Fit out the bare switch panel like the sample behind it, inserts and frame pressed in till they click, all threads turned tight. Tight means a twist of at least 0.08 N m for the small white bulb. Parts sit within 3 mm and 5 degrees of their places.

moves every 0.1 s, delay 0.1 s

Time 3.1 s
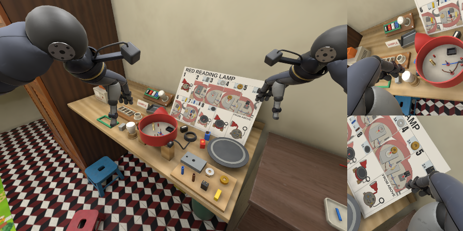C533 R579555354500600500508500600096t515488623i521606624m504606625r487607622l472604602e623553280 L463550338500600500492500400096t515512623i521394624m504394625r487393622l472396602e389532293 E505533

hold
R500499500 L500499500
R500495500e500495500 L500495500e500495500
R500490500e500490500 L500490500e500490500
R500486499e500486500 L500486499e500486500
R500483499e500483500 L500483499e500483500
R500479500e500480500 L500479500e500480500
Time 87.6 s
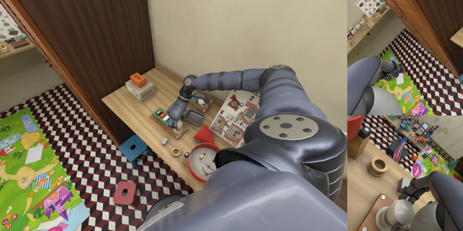C553 R507651352501600499420500440038t515521624i524573625m506573625r490543556l478542551e587569338 L401544291500600500559500420096t515512623i521394624m504394625r487393622l472396602e374526208 E464554

R501500499501547500500
R501500499500536500500
R500501499500521501500
R500500500500508501500t507522495m499488496
hold
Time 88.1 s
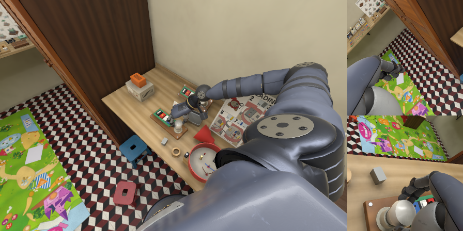C553 R507651351500600499400500491037t510521624i525572625m507574625r490543556l478542551e596564333 L401544291500600500559500420096t515512623i521394624m504394625r487393622l472396602e374526209 E464554

Rt511523495i498489498
Rt510519496i498491498m499489497
Rt504508499i499496499m500496499
R500499500t499500500i500501500m500501500
R500498500t500498500i500502500m500502500
R500497500t500497500i500503500m500503500
R500489499t500496500i500504500m500504500
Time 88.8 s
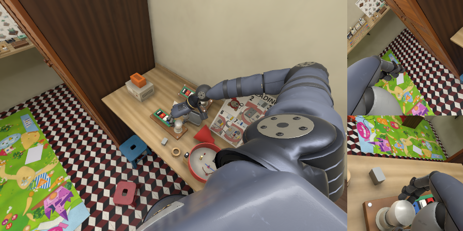C553 R507650351500600500400500491042t510518624i525575625m506576626r490543556l478542551e596564333 L401544291500600500559500420096t515512623i521394624m504394625r487393622l472396602e374526208 E464554

R500478497500499500500t502494500i499506500m500505500r500498503l500499501
R500467492500489500500t503495500r500497504l501498505
R500460485500477500500t504497501r500498507l500499504
R500458480500470500500l500499502
R500459478500469500500t502500500r500500504l500500502
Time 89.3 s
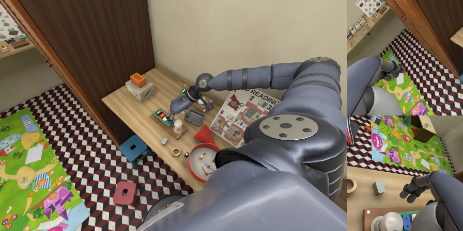C553 R507632346500600500407500463054t514512625i524581625m506581626r490540563l478540555e598559332 L401544291500600500559500420096t515512623i521394624m504394625r487393622l472396602e374526209 E464554

R500466481499474500500
R500476485499480500500r500500502
R500487491499488500500r500500502l500500502
R500495497
hold
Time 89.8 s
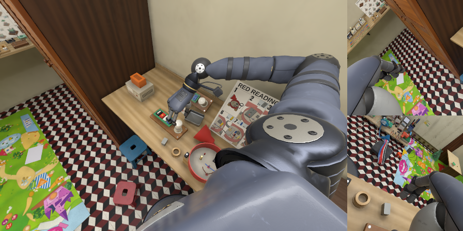C553 R507621339500600500423500436053t515513624i524581625m506581626r490540566l478540558e597558333 L401544291500600500559500420096t515512623i521394624m504394625r487393622l472396602e374526209 E464554

Rl501500501
hold
hold
hold
hold
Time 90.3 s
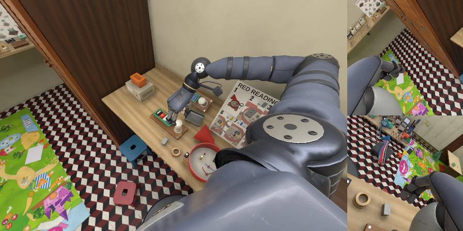C553 R507621339500600499423499437053t515513624i524581625m506581626r490540566l479540559e597558333 L401544291500600500559500420096t515512623i521394624m504394625r487393622l472396602e374526209 E464554

hold
hold
hold
hold
hold
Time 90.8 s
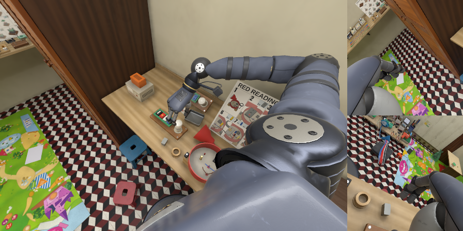C553 R507621339500600499423499437053t515513624i524581625m506581626r490540566l479540559e597558333 L401544291500600500559500420096t515512623i521394624m504394625r487393622l472396602e374526208 E464554

done
